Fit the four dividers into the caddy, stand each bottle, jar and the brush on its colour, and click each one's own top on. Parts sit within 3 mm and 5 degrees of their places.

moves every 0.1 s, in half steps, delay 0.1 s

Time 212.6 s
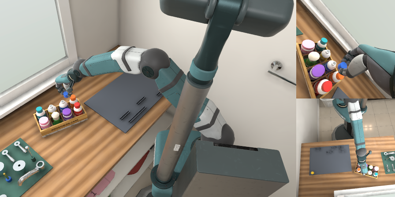C549 R419715438500600500412500548020t515529624i523564625m506564625e514620391

R492508494
R497504497501500501500
Rt499510498
hold
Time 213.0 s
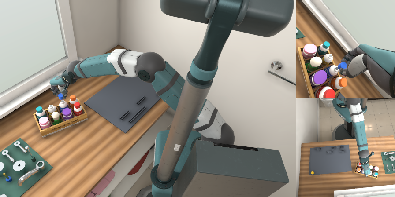C549 R415716436500600500411500546020t515529624i523564625m506564625e512623390

hold
hold
R500500500500500500500
hold
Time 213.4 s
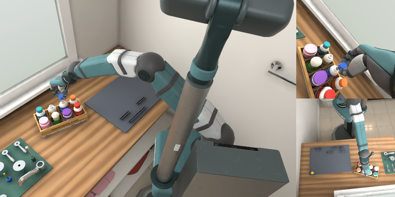C549 R415717436500600500411500546020t513529625i523564625m506564625e512623390

Rt502511497i500495499
hold
hold
R500512497
R502526496
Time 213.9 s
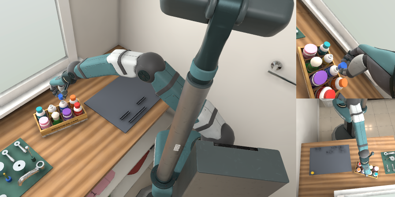C549 R415717436500600500411500546019t514530624i524564625m506564625e512623390

R502530496
R501522499
R501516499
R500514500
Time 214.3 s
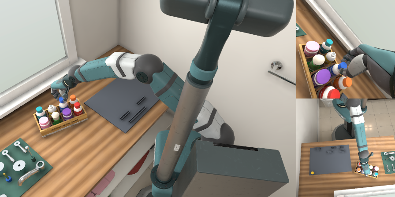C549 R415722436500600500411500546019t514530624i524564625m506564625e511625391

R500514500
R500512500
hold
hold
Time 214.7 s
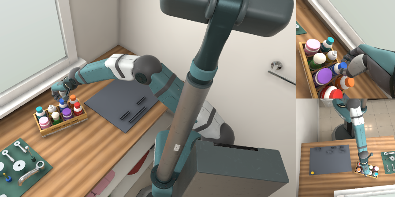C549 R415725436500600500411500546019t514530624i524564625m506564625e510626391

hold
R500500500t502517494i498491497m500492497
R500502500t504526490i497486496m500487495
R500504500t504527489i497486495
R500506500i498485495m500486494
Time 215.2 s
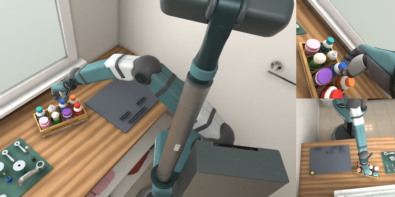C549 R415725436500600500411500546018t514531624i524564625m506564625e510626391

R500512500
R501520499
R501526499
R501534499
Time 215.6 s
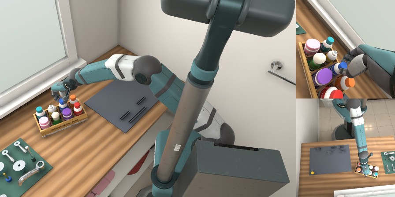C549 R415725436499600500411499546018t515530624i525563625m507564624e510627391

R501534499
hold
hold
R503528497
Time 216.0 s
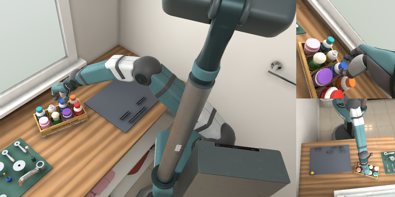C549 R415726436499600500411499546018t514530624i525562625m507563624e509628391

R501514499
R501500499
R501494499
R501490499
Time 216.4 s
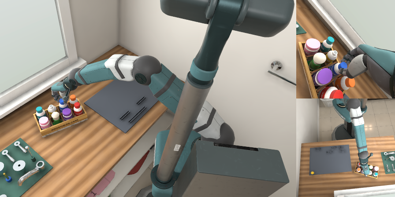C549 R415725436500600500411500546018t515530624i525562625m507563624e510627391

R501490499
R500492500
hold
hold
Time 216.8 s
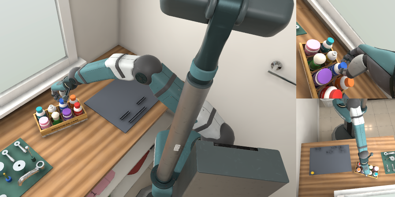C549 R415724435500600500411500546018t515530624i525562625m507563624e510626391

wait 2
R501500499500502503500
hold
R501502499
R500504500
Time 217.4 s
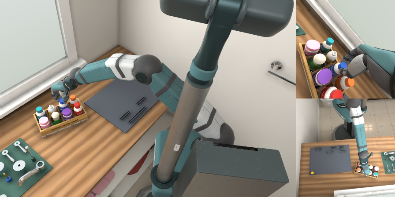C549 R415724435499600500412499547018t515530624i525562625m507563624e510626391

R500506500
R500506500
hold
hold
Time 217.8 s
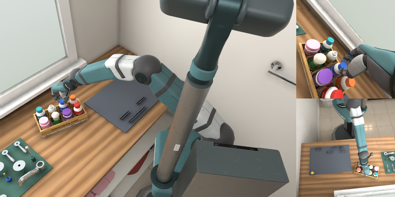C549 R415725435499600500412499547018t515530624i525562625m507563624e510626391

hold
Rt501514496i498494498m499493498
Rt501500500i500499500m500499500
R500498500t500498500i500502500m500502500
Rt500496500i500504500m501504500
Rt500497500i500504500m500504500
Ri500503500m500503500
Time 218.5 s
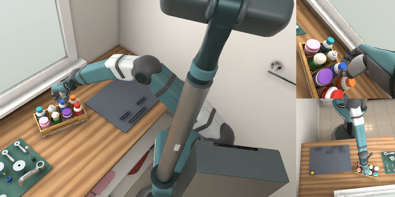C549 R415725435499600500412499547023t515527624i525565625m507566625e510626391

Ri500503500
Rm500501500
hold
hold
R510474510500502500500t501496500i499504500m500505500
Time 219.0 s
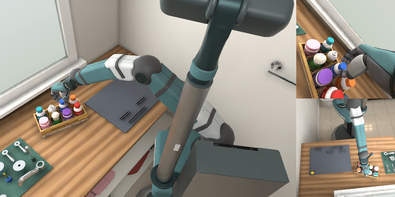C549 R415725435499600500412499547029t514525624i524569625m507569625e510626391

R523452525500506500500
R548458554500512500500
R571484579500516500500
R583504595500520500500i500501500
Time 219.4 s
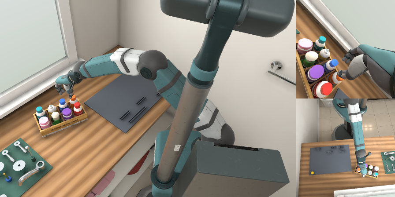C549 R422718443499600500414499552037t515521624i524573625m507573625e514622392

R586510598500520500500
R588514598500520500500
R588516598500520500500
R590516600500522500500
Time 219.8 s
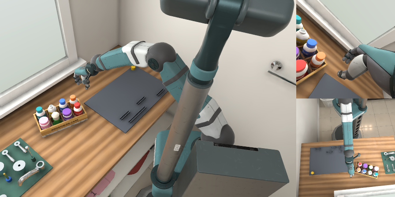C549 R439720462498600500423499564038t515521624i524573625m507574625e521619400

R588514598499522499500
R587514599501520499500
R588516601501520499500
R590516600500520500500
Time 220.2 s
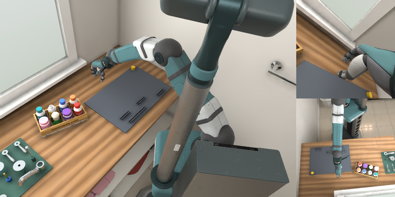C549 R457724482499600500433499574038t515521624i524573625m507574625e527620408

R590514600500520500500
R588514598500520500500
R588516598500520500500
R588516598500520500500
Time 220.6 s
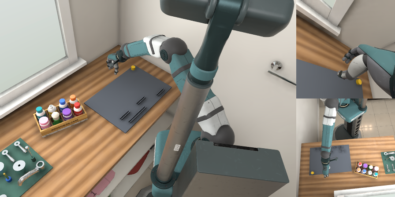C549 R474727502499600500445500584038t515521624i524573625m507574625e534625417

R590514600501518499500
R590516597501518499500
R586520592500518500500
R572532578500514500500
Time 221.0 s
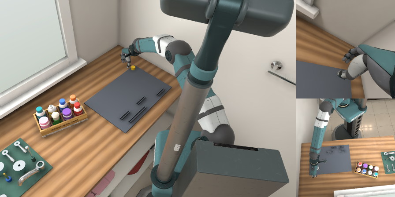C549 R492730521500600500457500590038t515521624i524573625m507574625e541633426

R553542557501510499500
R530538532
R512526513
R504514504
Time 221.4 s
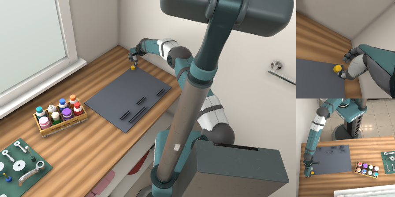C549 R501737531500600500462500593038t515521624i524573625m507574625e545645433

R503508500
hold
hold
hold
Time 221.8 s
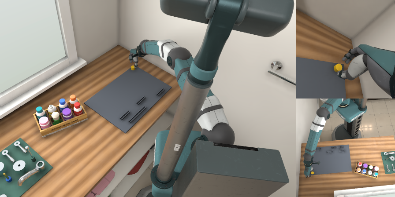C549 R501739532500600500462500593038t515521624i524573625m507574625e545646433

R497514500
R497528500t500504500i500496500m499496500
R497536500
R499530501t500504500i500496500m500496500
R500518500t500503500i500496500m500496500
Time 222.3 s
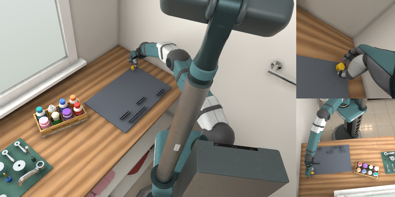C549 R501744532500600500462500593032t515523624i524571625m506571625e545650434

Rt500503500i500496500m500496500
R500500500t500503500i500496500m500496500
Rt500503500i500496500m500496500
Rt499503500i500496500m500496500
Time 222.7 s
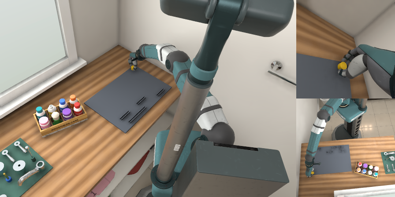C549 R501746532500600500462500593024t516527624i524566625m506566625e544651434

Rt499499500i500496500m500496500
Rt500501500i500499500m500500499
Rt501506498i500499499m500499499
R500496500t501511497i499498499m500498499
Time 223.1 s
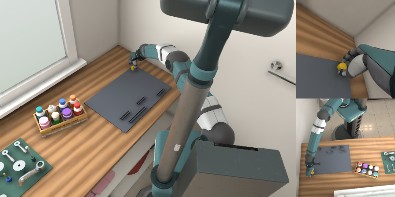C549 R501746532500600500462500593022t515526624i524563625m506563625e544651434

R500472500t501511497i499497499m500497499
R500442500t501509498i499495499m500496499
R497410497
R495394491m500495498
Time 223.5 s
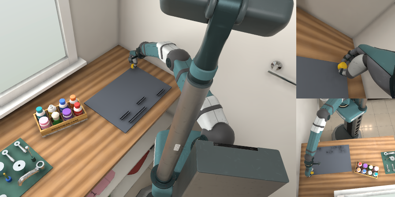C549 R501740532500600500462500593020t515529623i523564625m506564625e545648434

R478390477500496500500
R462398459500492500500
R443422438499488499500
R428450422499486499500
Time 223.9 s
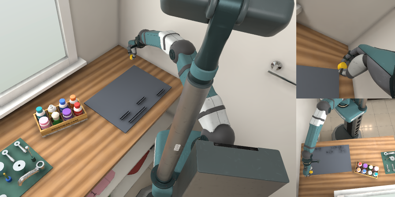C549 R497719527500600501460499592020t516529624i524564625m507564625e545632428

R420478414500484500500
R416492412500482500500
R414498410499480499500
R413500409499480499500
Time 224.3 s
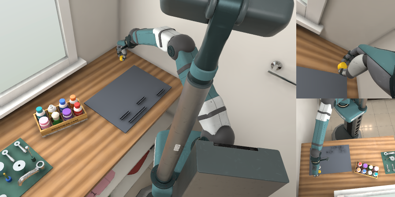C549 R481712511500600501449499586020t516529624i524564625m507564625e540622419

R413500406499482501500
R414500408499482501500
R413500409500480500500
R413500409500480500500
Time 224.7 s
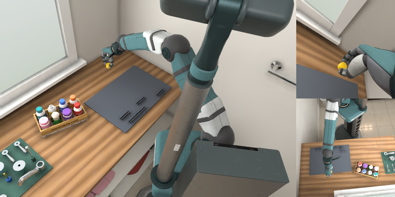C549 R464712492500600500438500579020t516529624i524564625m507564625e533618411

R414500408500480500500
R413500406500480500500
R413500406500480500500
R414500408500480500500
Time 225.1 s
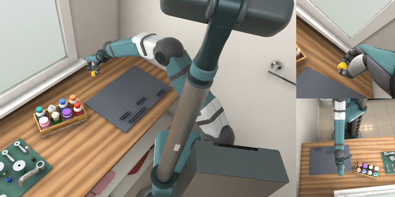C549 R447712474500600500427500569020t516529624i524564625m507564625e526617404

R414498408500480500500
R414500408500480500500
R413500406499482501500
R414500408499482501500
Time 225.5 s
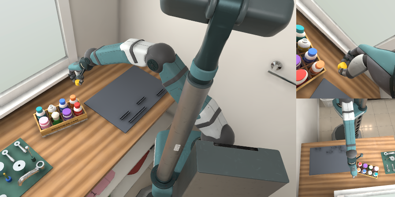C549 R429712456500600500418500557020t516529624i524564625m507564625e519619397

R416500406500482500500
R418504409500482500500
R429508421500484500500
R441512437500488500500
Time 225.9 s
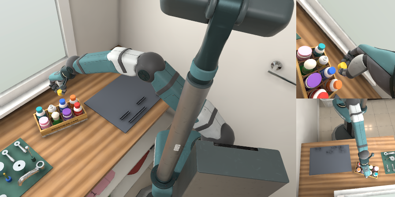C549 R412713437500600500411500546020t516529624i524564625m507564625e511624390

R462514459500492500500
R481514477
R495510491
R499506496500500503500
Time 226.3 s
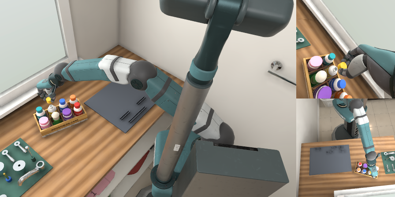C549 R403716428501600500408501540020t516529624i524564625m507564625e506630387

hold
hold
hold
hold
hold
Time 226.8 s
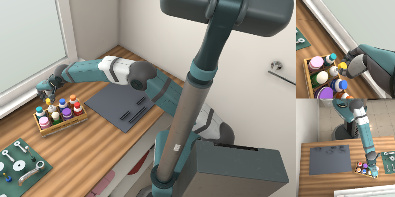C549 R403716428500600500408500540020t516529624i524564625m507564625e506630387

R501512499
R504526499
R504530499
R503522500
R501516499
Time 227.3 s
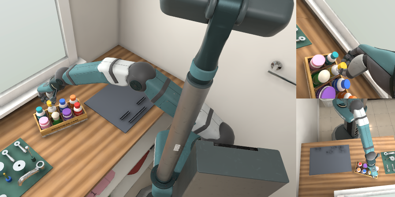C549 R403720428500600500408500540020t516529624i524564625m507564625e505631388

R501514499
R500514500
R500512500
hold
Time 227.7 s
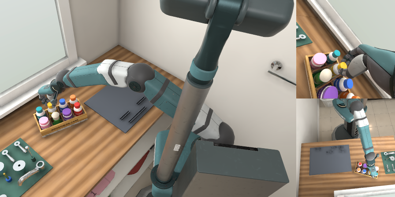C549 R404724428500600500408500540020t516529624i524564625m507564625e505633388

hold
R500500500
hold
Rt502511497i499494498
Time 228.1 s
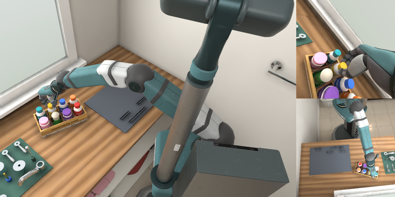C549 R404724428500600500408500540020t516529624i524564625m507564625e505633388

Rt502520494i499489497m499491497
R501500499t503526491i498487495m499488495
R501502499i498487495
R500506500t503526491i498486495m500487495
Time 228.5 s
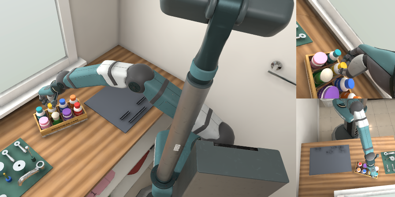C549 R404725428500600500408500540018t516530624i524563625m506563625e505633388

R501512501
R501518501t503526490
R501526499
R501532499
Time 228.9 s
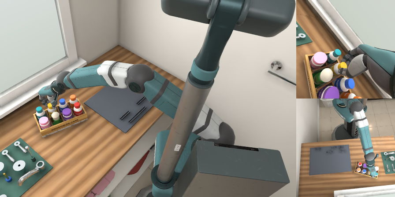C549 R403725428499600500408499540018t516530624i524562625m507563624e504634388

R501532499
hold
R501530499
R501528499
R501514499
R501500499
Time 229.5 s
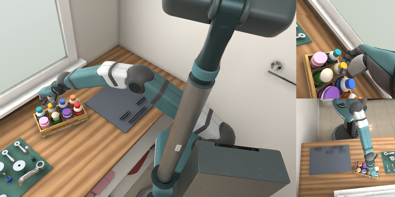C549 R403725428498600500409498540017t516530624i524562625m507563624e504634388

R501494499
R501490499
R501488499
hold
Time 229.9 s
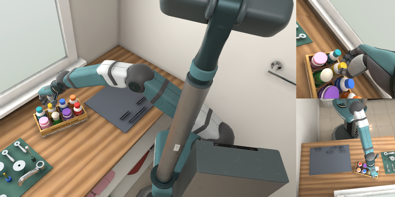C549 R404724428500600500408500540018t516530624i525562625m507563625e505633388

hold
hold
hold
R501500504503498500500
R501502507504496502500
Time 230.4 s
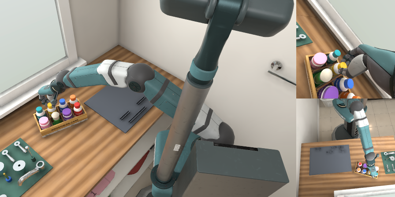C549 R404723428500600500408500540018t516530624i525562625m507563625e505633388

hold
hold
R500500500
R500502500
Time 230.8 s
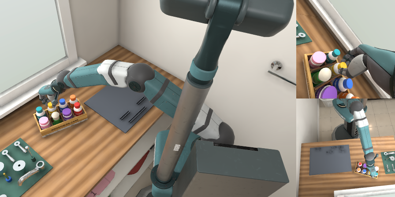C549 R404724428499600502408498539018t516530624i525562625m507563625e505633388

R500504500
R500506500
hold
hold
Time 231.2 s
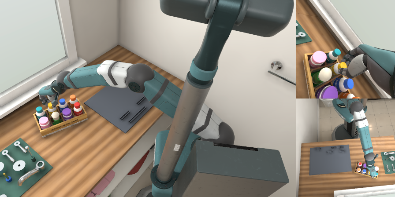C549 R403725429499600502408498539018t516530624i525562625m507563625e505633388

hold
Rt501514496i499494498m499494497
Rt499500500i500499500m500499500
R503498500t500498500i500502500m500502500
Rt500496500i500504500m500504500
Rt500497500i500504500m500504500
Ri500503500m500503500
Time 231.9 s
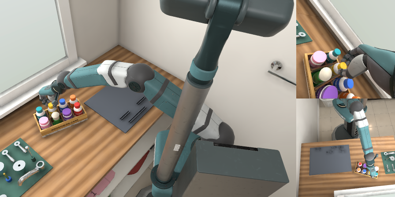C549 R404725428499600502408498539023t516527624i525565625m507565625e505633388

hold
Ri500501500m500502500
Ri499502500
Rt499499500
R501496499
R501476499
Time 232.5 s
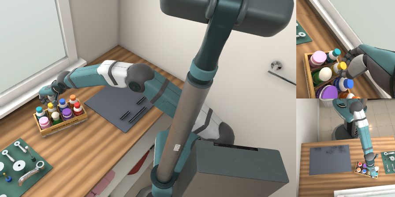C549 R404725428499600502408498539030t516524624i524569625m507569625e505633388

R506450497t500494500i500507500m500507500
R522434491t500482500i500518500m500519500
R542430483t500471500i500529500m500529500
R559434475t500471499i500529499m500528500
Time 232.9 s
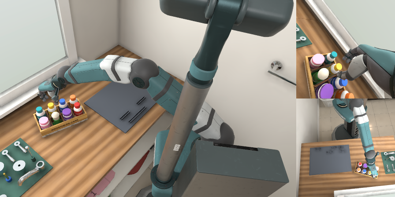C549 R407715427499600502408498539052t515514624i524581625m507581625e508627387

R570440470m500520500
R569452471t500490499
R560460477t500496499
R540472485i500501500
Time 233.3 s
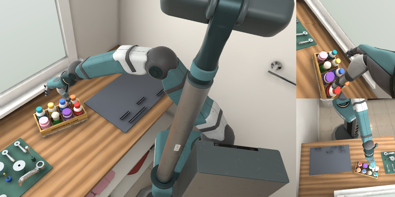C549 R420703422498600502408498539096t515489623i524605624m507606626e518611382

R524484491
R512494495
R504496499
hold
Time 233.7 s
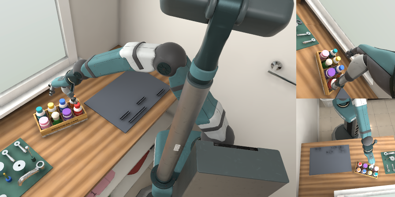C549 R424700420499600502408498539096t515488623i524606624m507606626e524605380

hold
hold
hold
hold
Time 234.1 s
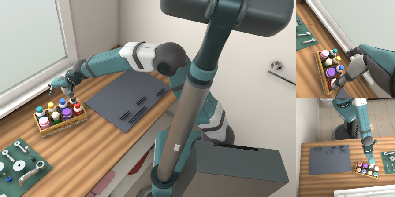C549 R425700420499600502408498539096t515488623i524606624m507606626e524605380

hold
hold
R500500500500500500500
hold
